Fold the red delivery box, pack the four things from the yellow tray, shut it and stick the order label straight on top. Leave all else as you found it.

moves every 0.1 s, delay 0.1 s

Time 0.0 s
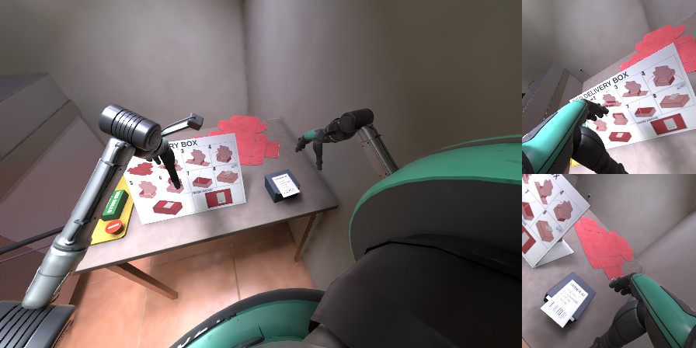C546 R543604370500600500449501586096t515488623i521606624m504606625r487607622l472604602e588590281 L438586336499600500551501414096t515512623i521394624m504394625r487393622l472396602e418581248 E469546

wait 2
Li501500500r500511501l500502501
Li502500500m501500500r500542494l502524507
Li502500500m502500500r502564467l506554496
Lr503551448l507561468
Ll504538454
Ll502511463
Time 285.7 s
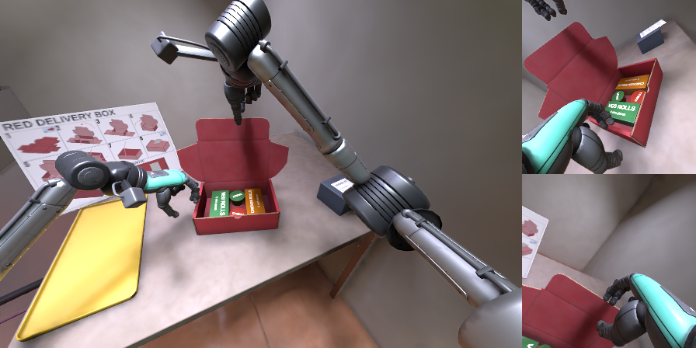C535 R486531360499593536495464593034t515522624i523571626m506571625r490540566l479539560e552549304 L451586332509599511443514419043t515482624i524424625m507424625r490460566l478461560e395580244 E490526

hold
R501500502
hold
R501501500 L500500499
R501506501 L500503499
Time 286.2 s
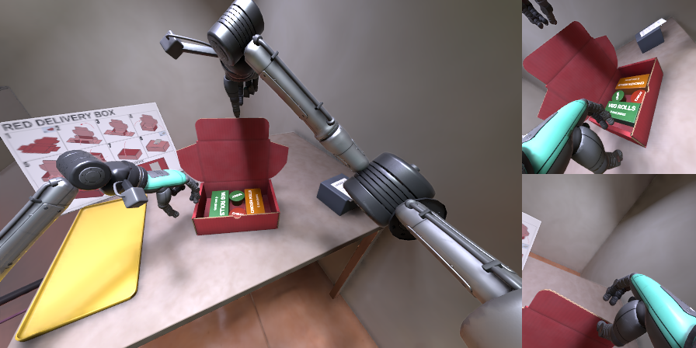C535 R484531369498593537495463593034t515522624i523571625m506571625r490540566l479539560e552545305 L451586333508599511443514419043t515482624i524424625m507424625r490460566l478461560e395580244 E490526

R500511502 L500505499
R500514502 L500507499
R500515501 L501507499
R501515501 L501507499
R501515502 L500506500
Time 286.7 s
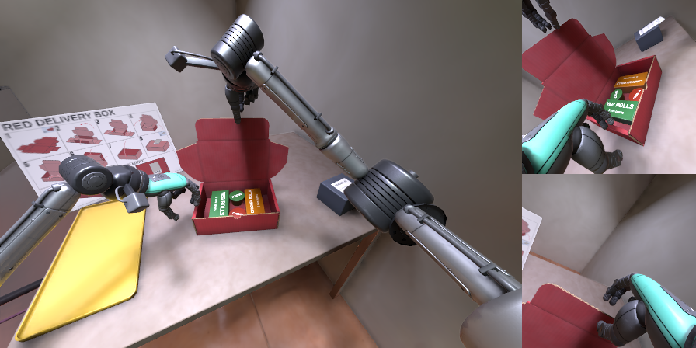C535 R485537370498593537495463593034t515522624i523571625m506571625r490540566l479539560e553550304 L452589332508599511443514419043t515483624i524424625m507424625r490460566l478461560e395581242 E490526

R501515502 L500507499
R500514502 L500507499
R500509501
L500501500
R500500499500499500500 Lm500499500
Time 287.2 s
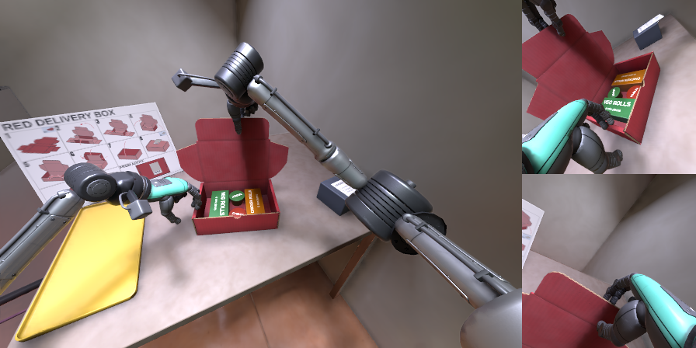C535 R485543371498593537495463593034t515522624i523571625m506571625r490540566l479539560e555553303 L452591332508599511443514419043t515483624i524424625m506424625r490460566l478461560e395582241 E490526

hold
R500499500
hold
L500503500
L500506500m500498501
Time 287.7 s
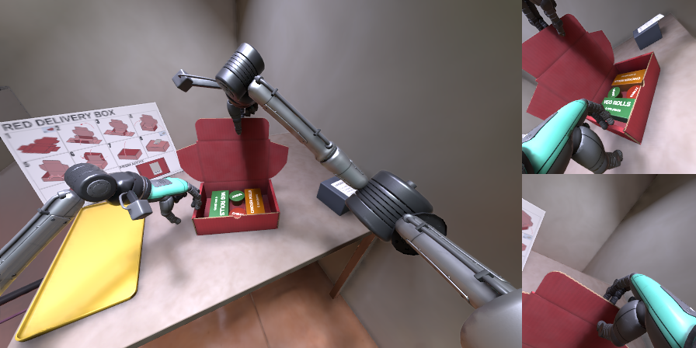C535 R485543371498593537495463593034t515522624i523571625m506571625r490540566l479539560e555553303 L452592332508599511443514419043t515483624i524424625m506424625r490460566l478461560e395582241 E490526

L500508500
L500509500
R500501501 L500510500
L500511500i500499500m500497502
Lm500496503
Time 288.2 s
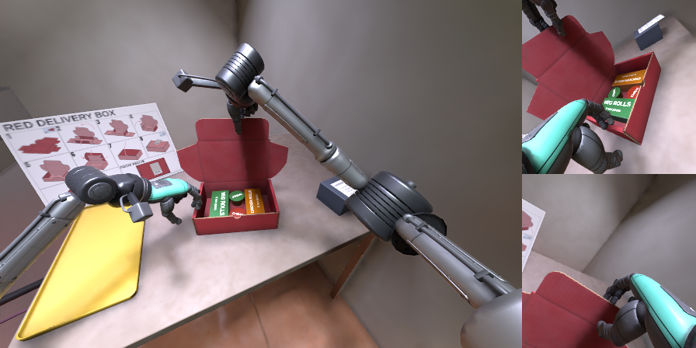C535 R485543371498593537495463593034t515522624i523571625m506571625r490540566l479539560e555553304 L452592333509599513443516419043t515483624i524424625m506425624r490460566l478461560e395583240 E490526

hold
hold
Rt500505500i500495500m500496500 L499511499m500495504
L499512499
Ri500495500m500495500 Lm500495504
Rt500504500i500495500m500495500 Lm500495505
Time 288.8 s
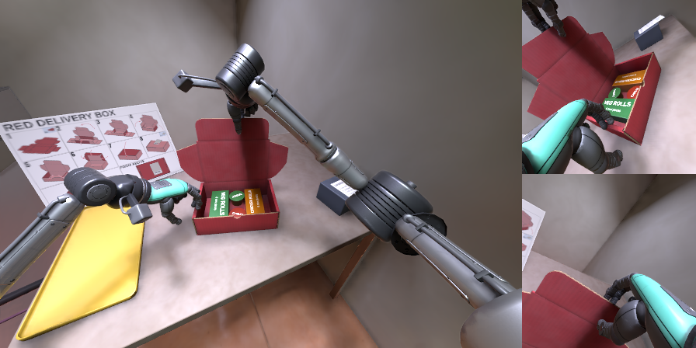C535 R485543371498593537495463593026t515526624i523567625m506568625r490540566l479539560e555553304 L451592332509599514443517419044t515483624i524423625m506425624r490460566l478461560e395583240 E490526

Ri500495500m500495500
Rt500503500i500495500m500495500 L500513500m500494505
Rt500504500i500494500m500495500
Ri500495500m500495500
Rt500504500i500494500m500495500 Lm500493504
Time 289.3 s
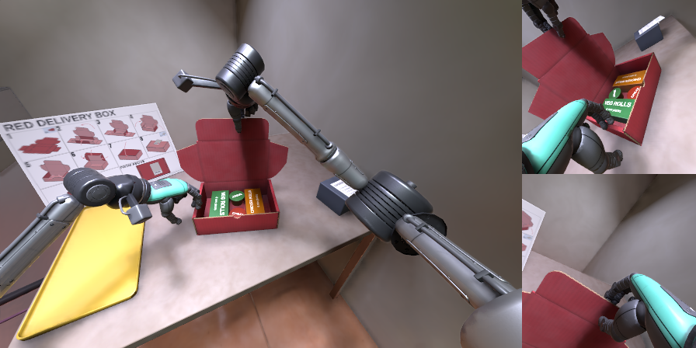C535 R485543371498593537495462593014t515531624i524560626m506560625r490540566l479539560e555553304 L452592333509598515443517419044t515483624i524423625m506425625r490460566l478461560e395583240 E490526

Rt500504500i500494500m500495500
Rt500504500i500494500m500495500
Rt500504500i500495499m500495500 Lm500493504
Rt500504500m500495500
Rt500501500m500499500 Lm500492504
